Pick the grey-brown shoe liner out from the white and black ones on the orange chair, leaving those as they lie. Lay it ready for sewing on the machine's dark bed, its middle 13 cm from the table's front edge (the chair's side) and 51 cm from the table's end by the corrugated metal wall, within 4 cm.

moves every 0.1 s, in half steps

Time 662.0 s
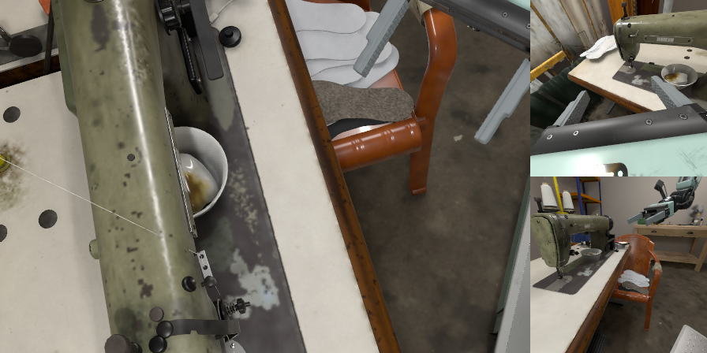C568 R514620315444538426420501560110e572518375

R501498498
R499506502501502498500
R498516506501504496497
R497536516505506489500
R492556527507510483496
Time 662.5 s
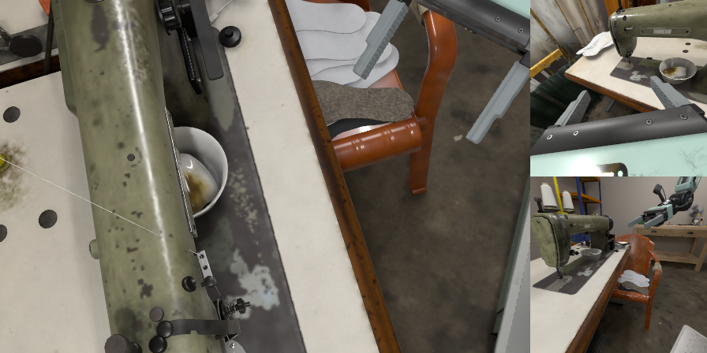C568 R514625318444542428422503563103e570519375

R489576536509516476500
R487592544510520472497
R488596548513520470500
R486598552513522470496
R486596552513522470500
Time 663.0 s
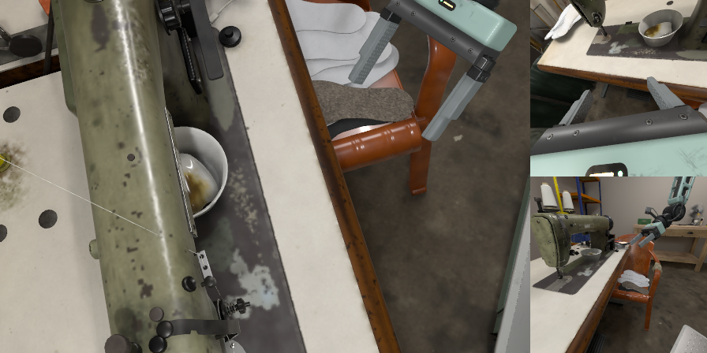C568 R510647329446561442436514575096e559528377

R486596554513524470496
R485592556512524472500
R485592556512524472495
R482590559512526474500
R480590561511528476495
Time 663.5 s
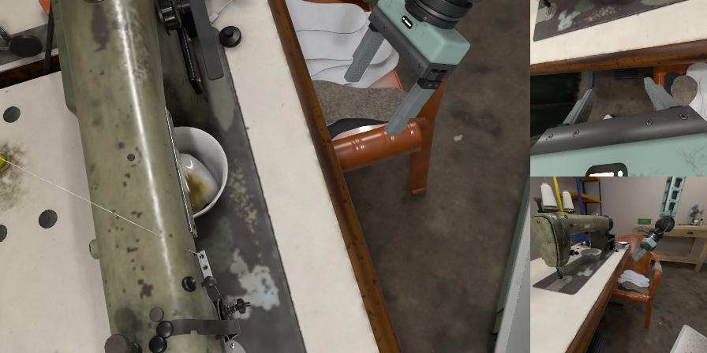C568 R506671343452578459457519588082e548540378

R478594567509530478500
R480594567508530481497
R485596573504530487500e460578522
R490594570502528492500e464582529
R492594569499526496500
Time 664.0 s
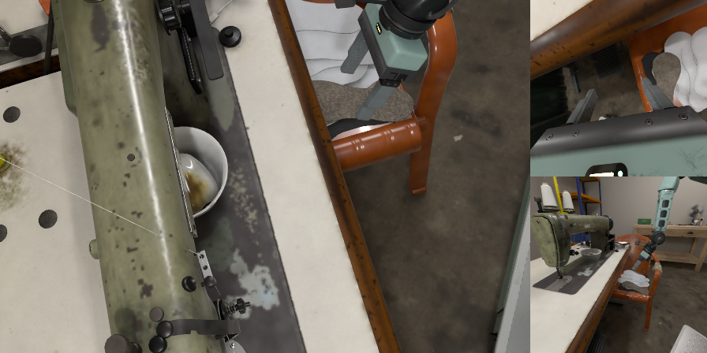C568 R502692359454585473480520596079e538558383

R495596567501526496500
R493596565503522497500
R492598562507520496500
R489602559510516495500e475592486
R486602554513512491500e474592461
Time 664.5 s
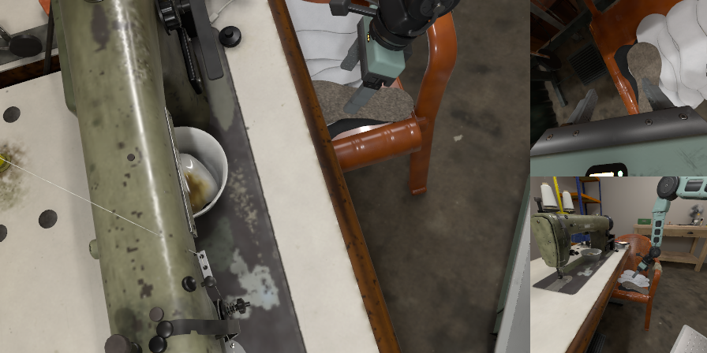C568 R500719376454588485500517599079e532580386

R489596551519510487500e475586436
R498584548522508483500e479576417
R506558537521506485500e486556421
R510536528517504486500
R508516517511502491500e494514463
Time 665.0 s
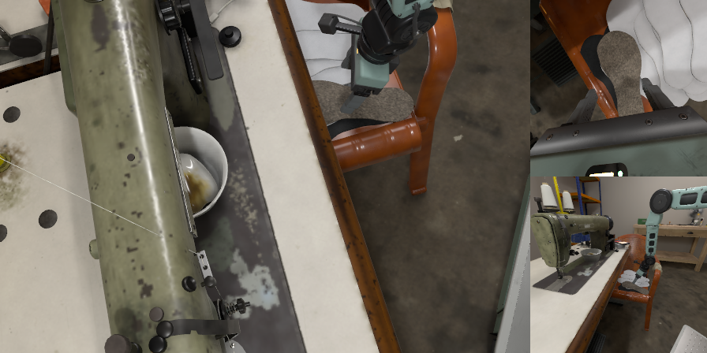C568 R500736386465594501506502600079e527596372

Re498510479
R504500501
hold
hold
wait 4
R504506499
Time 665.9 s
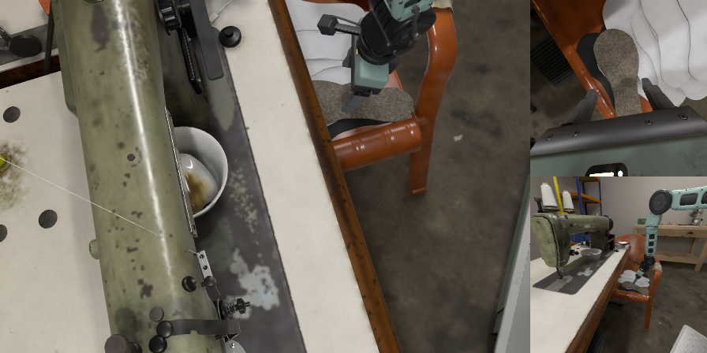C568 R500736386466594502506500600079e527597369

R508516502501500498496e500520494
R513536504500500494500e500536492
R515552506500498492493e502550499
R519562506501498490500e504558507
R517558505500498492500e506552514
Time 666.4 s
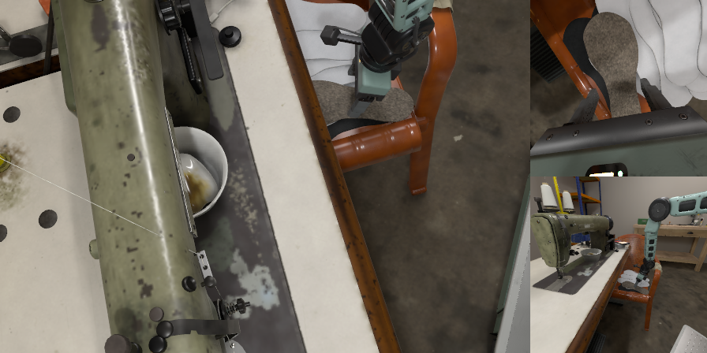C568 R503746387471596502505500600072e527606369

R513546504500498494500
R510532503
R504522501
R502518499
R500516500500500500500
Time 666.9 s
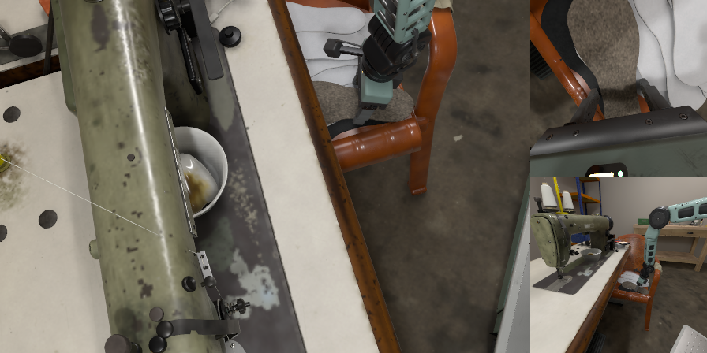C568 R505755388474596501504500600072e529615371

R501514498
hold
R501512498498500499500
hold
hold
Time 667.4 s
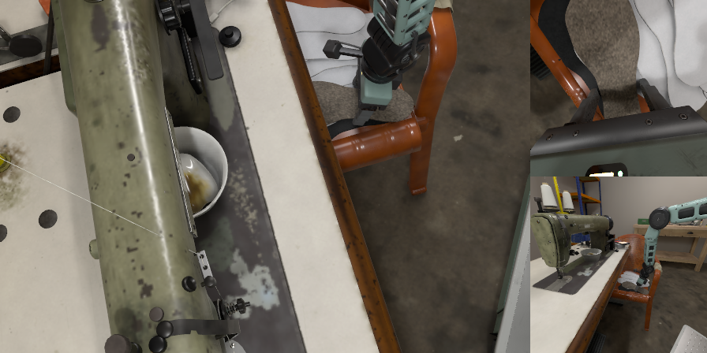C568 R505755388474597502504499600072e529615371

R502508499
R501504498498500499480
hold
hold
hold
hold
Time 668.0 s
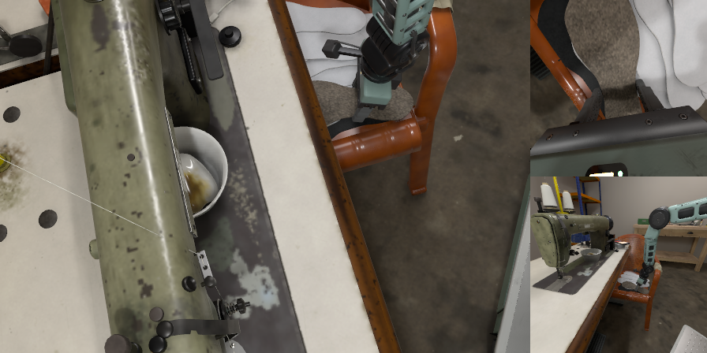C568 R505755388474597502504499600053e529615371

R502504499
R502502499
R502496499
R502492499500500500490
R502492499500500500490
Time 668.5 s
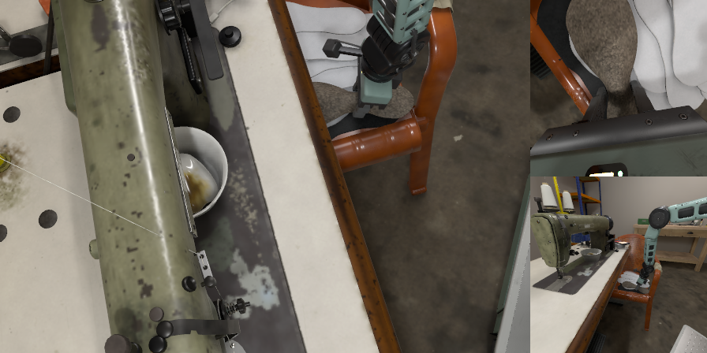C568 R505754388474597502504499600043e529614371

R501494498499500502490
R500496500499500502490
R500498500500500500490
R500498500500500500490
R501498498500500500494
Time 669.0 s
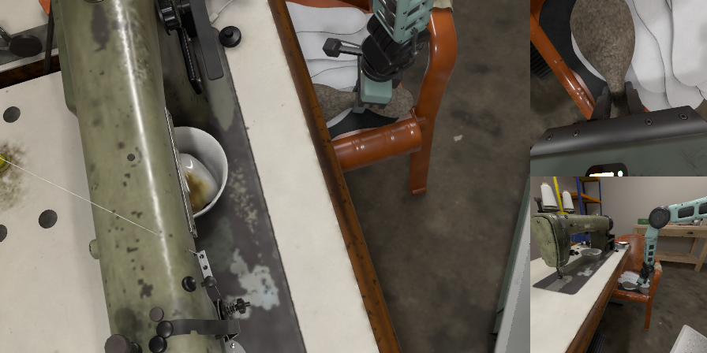C568 R505754388474596501504500600020e529614371

hold
R502498499
R500488500
R496474499
R492452500
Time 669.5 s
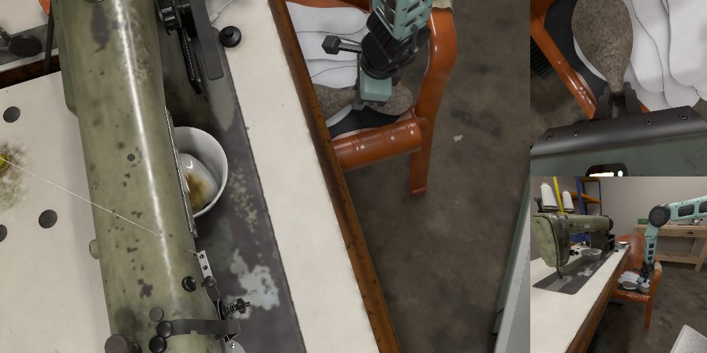C568 R504751388474596501504500600020e528612371

R490440499
R490444499
R494460500
R498478499
hold
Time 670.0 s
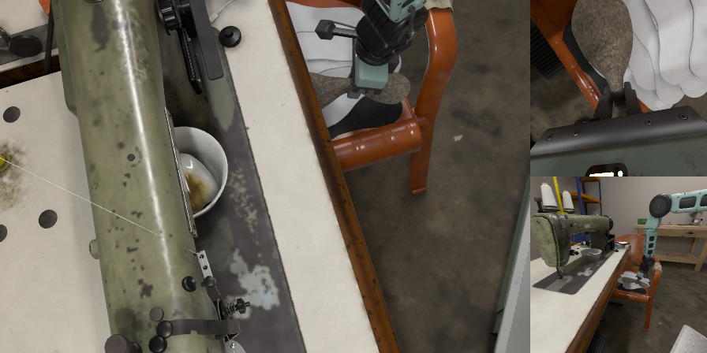C568 R503741388474597501504500600020e527601371

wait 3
R500498500
hold
R498498499
hold
R500498500
hold
hold
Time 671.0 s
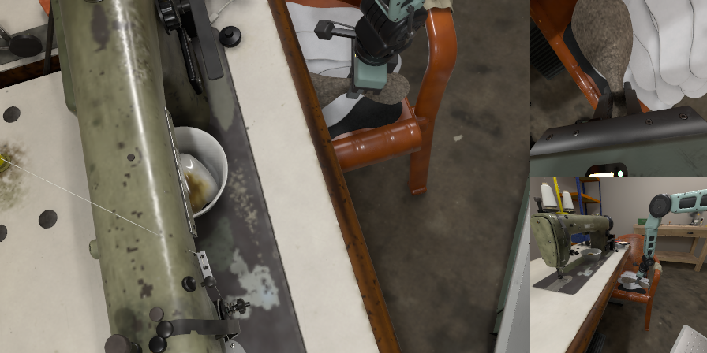C568 R502741388474597501504500600020e527601372

R502490492499504502500
R505478485499508504500
R509456469500514506500
R517438457500518506500e501456400
R523420442500524508500e510442361
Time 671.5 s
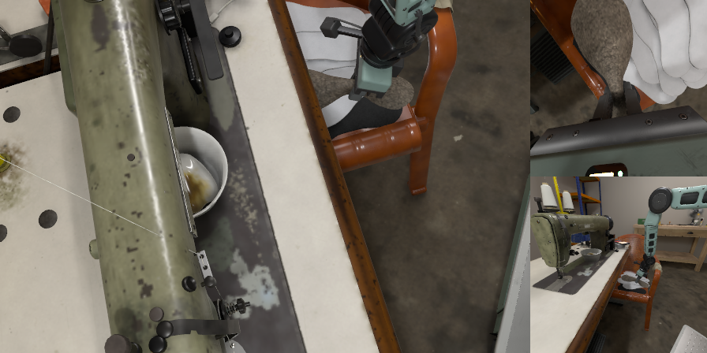C568 R504734383471596503512500599020e527595361

R531408436499528510500e524438342
R542404437500528508500e537434346
R551404442500524506500e551440359
R558406446501522504500e560438370
R563406450501518502500e570438379
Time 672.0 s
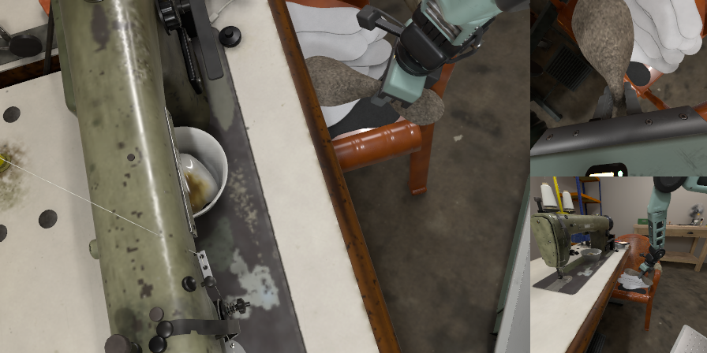C568 R514712369466594510533502594020e536580326

R563406450501514502500e580440384
R561408449500510500500e587438397
R553404447500508500500e596432408
R544400444e600416430
R530400436502498501500e599398463
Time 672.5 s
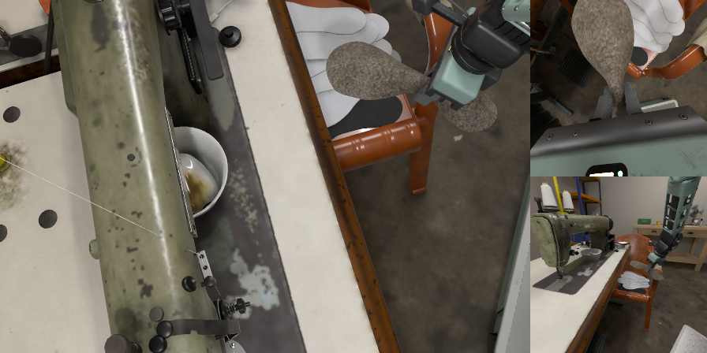C568 R527688356466593513541502591020e558563301

R512402431501494502500
R492408422502488501500
R474418419501482498500
R453428413501478498500
R440440413501476498500
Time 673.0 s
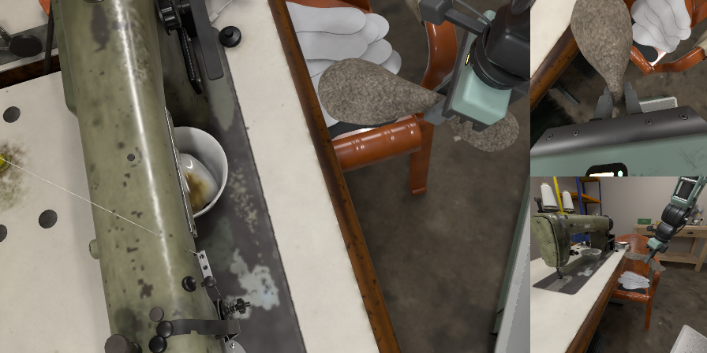C568 R524667337465593510531502595020e575536308

R430450412502474501500
R421456414502472501500
R416466412503470503500
R411472415503470505500
R409484414502470509500
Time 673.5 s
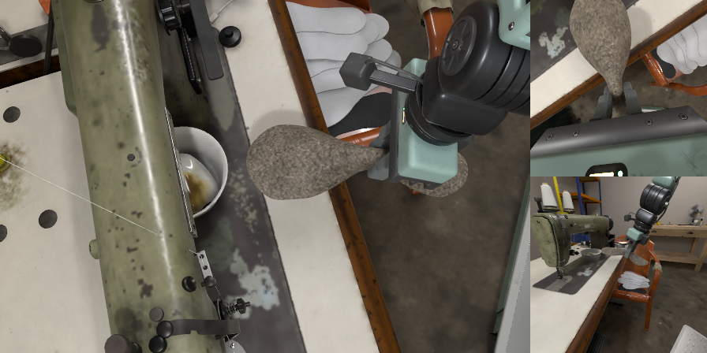C568 R505657316462593503507499600020e568528325

R404496421500472513500
R401512425499472516500
R402526431497474518500
R409538442495478517500
R423546456491482516500
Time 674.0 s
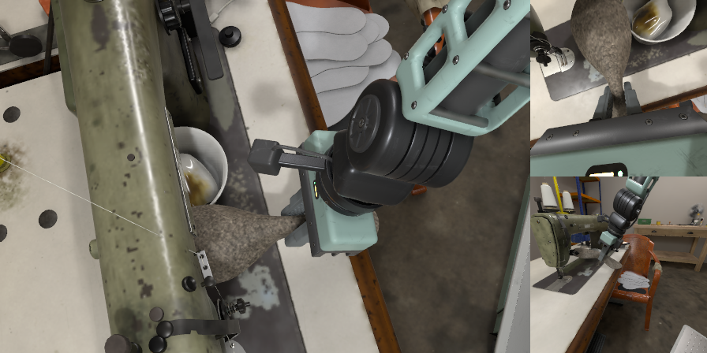C568 R481660299452587493486500599020e557541322

R445544469492488512500
R464538481494492507500
R480530490497496503500
R489528497
R495526496
